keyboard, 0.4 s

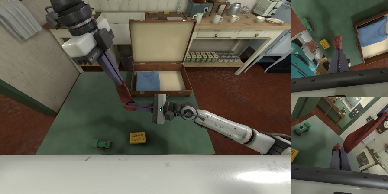R -71 417 239, -94 24 23, 4 -59 80, 4. L -98 255 252, 24 97 -2, 23 -4 97, 4. Base. Head 0 55. Camera 560, 0 82 57, 100 0 0

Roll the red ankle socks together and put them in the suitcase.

R> k29 e8 j7 x3 L> d2 f9 x4
